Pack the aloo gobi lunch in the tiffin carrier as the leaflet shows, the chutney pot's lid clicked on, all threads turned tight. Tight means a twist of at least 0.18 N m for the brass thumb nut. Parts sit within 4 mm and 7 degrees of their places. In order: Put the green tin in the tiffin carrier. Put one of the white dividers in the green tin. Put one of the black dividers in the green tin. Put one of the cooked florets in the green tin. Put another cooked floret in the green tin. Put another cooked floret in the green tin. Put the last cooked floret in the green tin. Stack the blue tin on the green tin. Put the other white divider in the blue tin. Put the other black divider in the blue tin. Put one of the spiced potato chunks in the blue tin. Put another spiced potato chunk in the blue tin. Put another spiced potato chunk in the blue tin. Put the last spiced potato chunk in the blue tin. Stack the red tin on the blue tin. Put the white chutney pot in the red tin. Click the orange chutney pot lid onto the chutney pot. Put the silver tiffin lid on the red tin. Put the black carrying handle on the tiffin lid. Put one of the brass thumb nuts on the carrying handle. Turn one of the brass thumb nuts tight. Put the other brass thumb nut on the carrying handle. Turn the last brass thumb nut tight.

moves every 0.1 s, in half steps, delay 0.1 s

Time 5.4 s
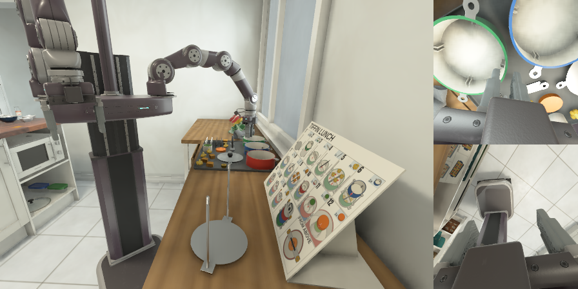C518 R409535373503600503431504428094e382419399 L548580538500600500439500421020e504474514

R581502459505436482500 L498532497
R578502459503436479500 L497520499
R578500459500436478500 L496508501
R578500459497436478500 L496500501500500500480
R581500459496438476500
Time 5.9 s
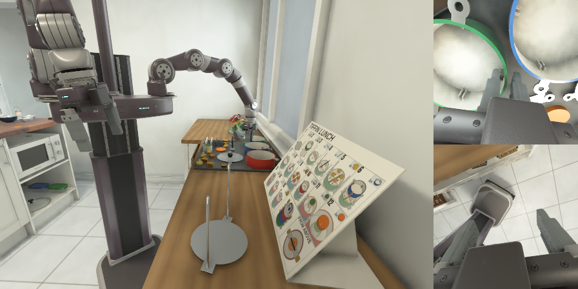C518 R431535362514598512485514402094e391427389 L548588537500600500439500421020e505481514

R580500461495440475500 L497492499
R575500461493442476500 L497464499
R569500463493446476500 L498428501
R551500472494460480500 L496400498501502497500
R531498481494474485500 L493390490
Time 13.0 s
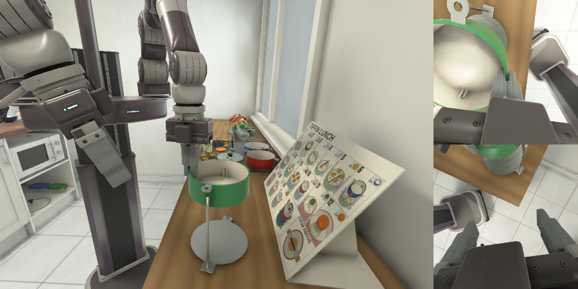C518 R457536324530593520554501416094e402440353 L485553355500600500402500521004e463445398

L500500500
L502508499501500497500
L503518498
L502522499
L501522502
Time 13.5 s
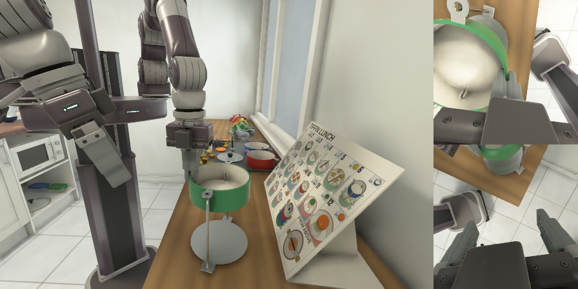C518 R457536324530593520554501416094e402440353 L486556354500600500402500521004e463447397

L499520503
L499516503
L498510501
hold
hold
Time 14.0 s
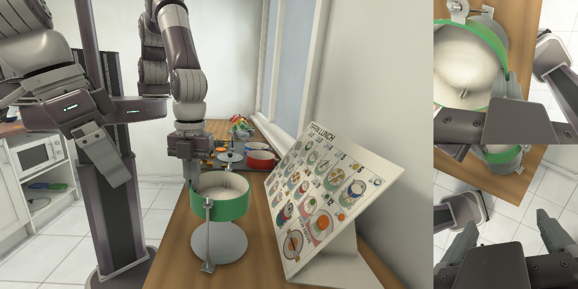C518 R457536324530593520554501416094e402440353 L486561354500600500402500521004e464450395

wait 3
L498496504
hold
hold
L499498503
hold
L499502503
L499522503
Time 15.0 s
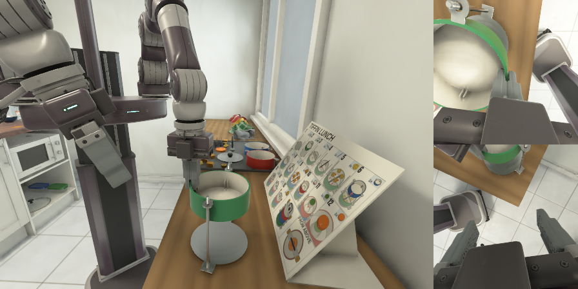C518 R457536324530593520554501416094e402440353 L486561354501600500402500521004e464450395

L499548503
L498566501
L498570501
L498568501
L499560503
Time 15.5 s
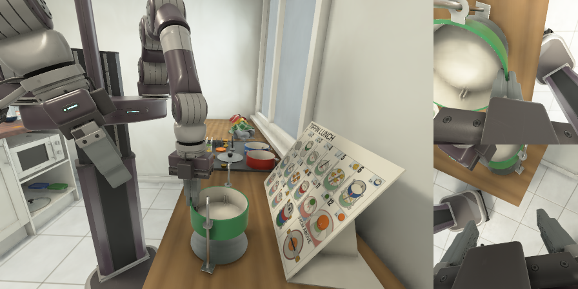C518 R457536324530593520554501416094e402440353 L486574354500600501402500521004e466461391

L499542503
L498528501
L498518501
L498514501
L499506503
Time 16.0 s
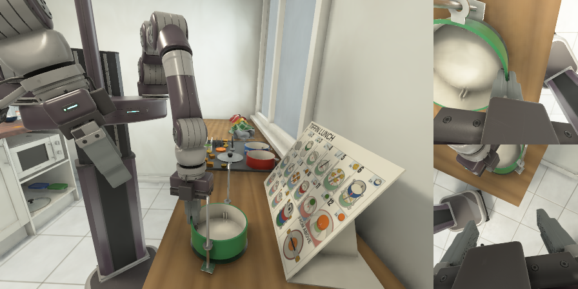C518 R457536324530593520554501416094e401440353 L486586355501600500402500521004e467470389

hold
hold
L498498501500500500512
hold
hold
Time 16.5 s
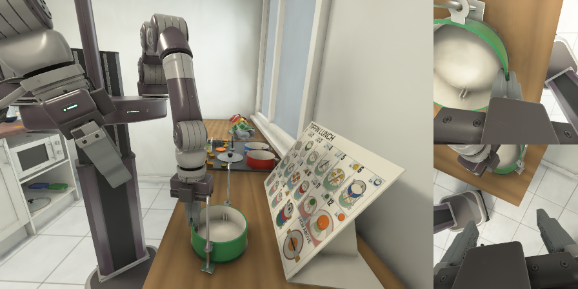C518 R457536324530593520554501416094e402440353 L486587355500600500402500521015e468471389

hold
L499494503
L499472503
L499446506
L498424518
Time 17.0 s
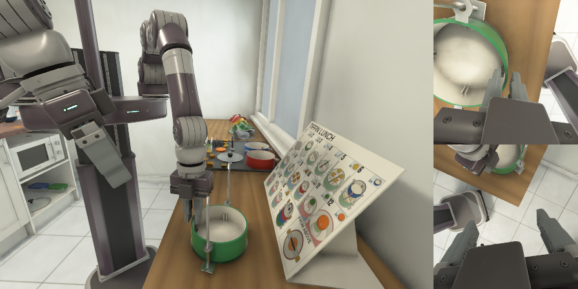C518 R457536324530593520554501416094e402440353 L486583355501600500402501521016e467469389

L499414537
L501430565
L500460582503498501500
Re502500499 L500480558e501476533
Re502498499 L500494522e494504523
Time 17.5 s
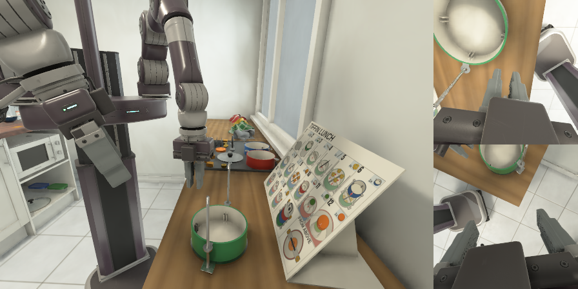C518 R457536324530593520554501416094e402440353 L486567369501600500402501520016e466450399

hold
hold
hold
hold
L500500532
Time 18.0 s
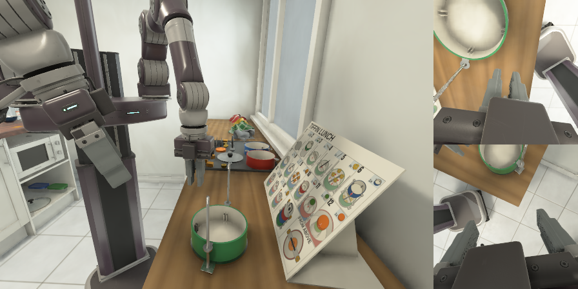C518 R457536324530593520554501416094e402440353 L486567369501600501402500520016e466450402

L500502575500498500500
L501504601
L500506607500496500500
L500508607
L500508607
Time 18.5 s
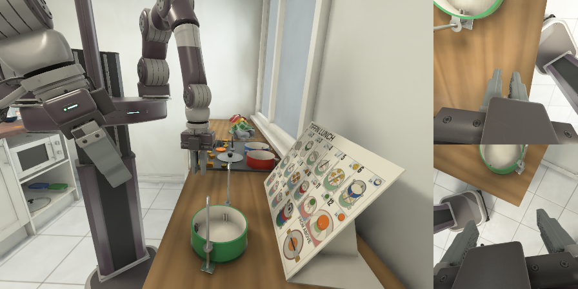C518 R457536324530593520554501416094e402440353 L486568391500600500402500518016e468446410

L499506609502498499500
L498506608502496499500
L500506607
L500506607501498502500
L500506607501498502500
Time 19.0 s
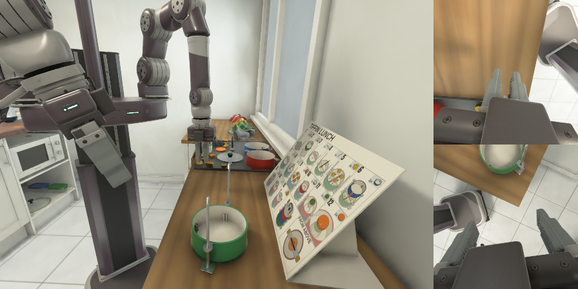C518 R457536324530593520554501416094e402440353 L486570421501600500401501516016e476444425

L504504606502496499500
L504504606
L501502608503498501500
L501502608503498501500
L504504606504496499500
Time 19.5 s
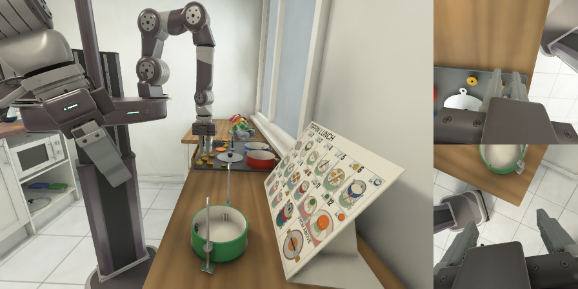C518 R457536324530593520554501416094e402440353 L486572449500600498401500514016e479445448

L505504608e485508581
L502504610504498499500e490508582
L501504608504498499500e492508581
Re498506501 L501504608504496499500e498506583
L502504610
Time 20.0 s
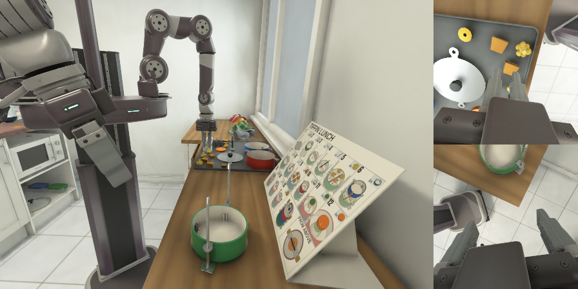C518 R457536324530593520554501416094e402439353 L487574478500600498401501511016e480447473

L502504610503498501500
L502504610503498501500
L502506610503496501500
L500504611
L500504611504498499500
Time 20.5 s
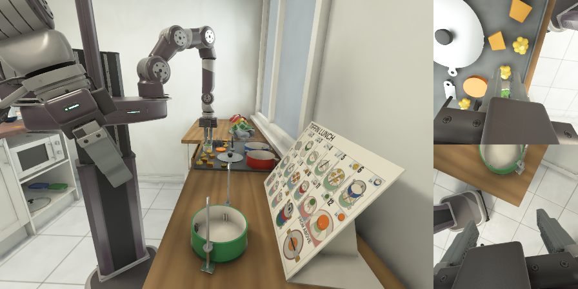C518 R457536324530593520554501416094e402440353 L487577507500600498400500508016e482449499

L502504610e482516551
L503502611500496500500
L508504623
L509508624
L502506593502498499500
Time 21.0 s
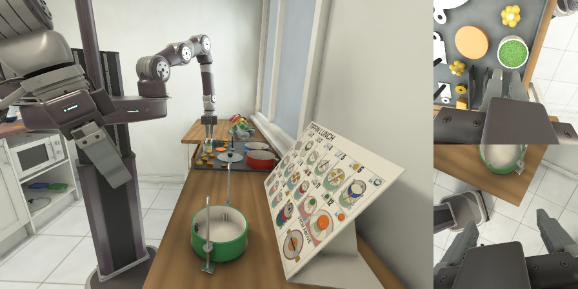C518 R457536324530593521554501416094e402440353 L488579535501600499400501506016e476454515

L499502559503498501500
L498500533
hold
hold
L499498498
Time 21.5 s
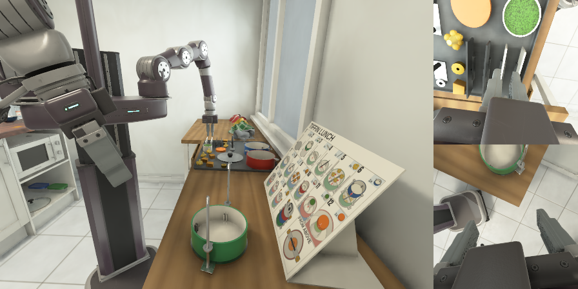C518 R457536325530593520554501416094e402440353 L488580547500600500400500505016e473459520

hold
hold
hold
hold
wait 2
L498498497
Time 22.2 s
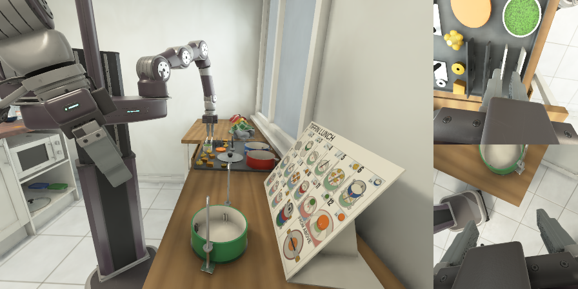C518 R457536325530593520554501416094e402440353 L488580547500600500400500505016e473459520

hold
hold
L500502500
L504520502
L505540504
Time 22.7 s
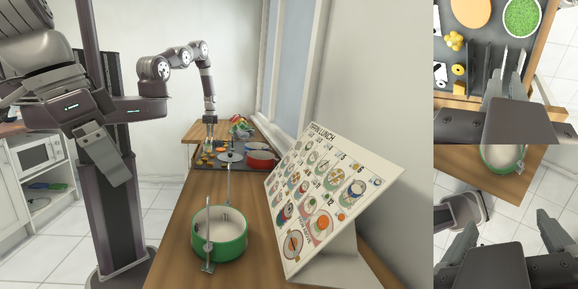C518 R457536325530593520554501416094e402440353 L488581547500600500400500505016e473459520

L504546502
L500540500
L499530498
L497518499
L497508499
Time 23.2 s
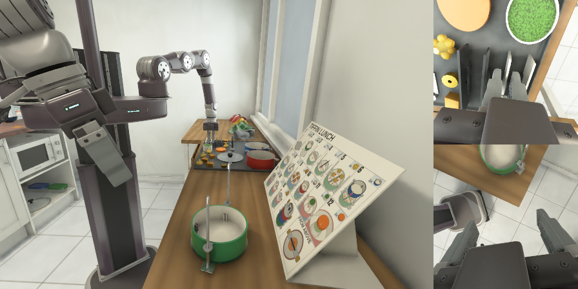C518 R457536325530593520554501416094e402440353 L489592547500600500400500505016e475470522

hold
hold
L500498500500500500484
hold
hold
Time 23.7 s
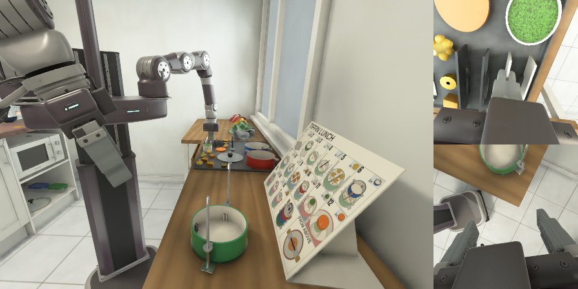C518 R457536325530593520554501416094e402440353 L489592547500600500400500505002e475471522

hold
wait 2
L497468499
L497438495
L497418481
L497410461
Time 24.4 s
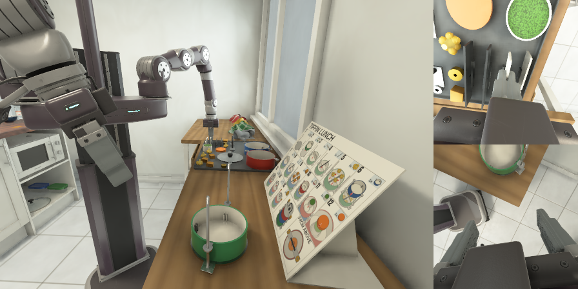C518 R457536325530593520554501416094e402440353 L489584546501600500400501505002e474465521

L497420435498502501500
L498440415498504501500
L497458403
L497470396498504501500
L496476394
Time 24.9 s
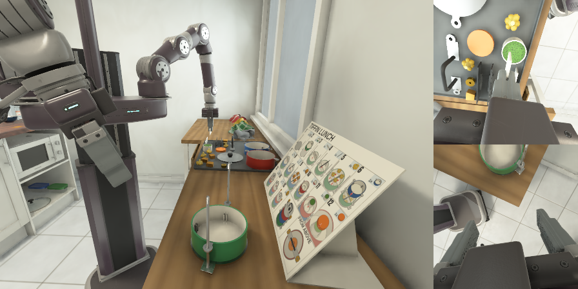C518 R457536325530593520554501416094e402440353 L489567526500600501400500507002e475444508

L495476392497504499500
L495476392497504499500
L495476392497504499500
L495476392498504501500
L496474394498504501500
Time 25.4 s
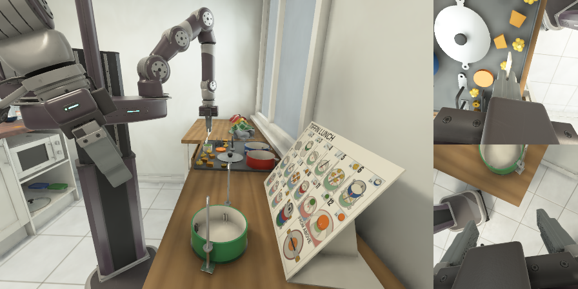C518 R457536324530593520554501416094e402440353 L488561497501600501401501511002e480434492

L497474396498504501500
L497474396497504499500
L496474394497504499500
L494474395497504499500
L494476395
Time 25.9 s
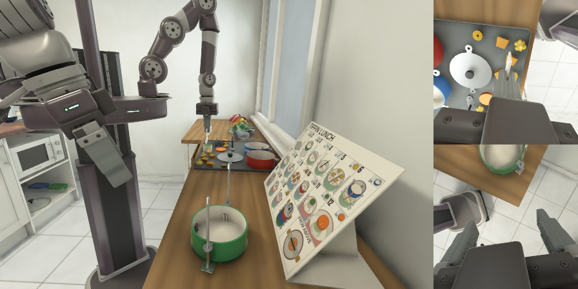C518 R457536324530593520554501416094e402440353 L488554468500600501401500514002e484427469

L493478401497504499500
L493482425
L495486450e474490462
L499488462498502501500e482492474
L500488464498502501500
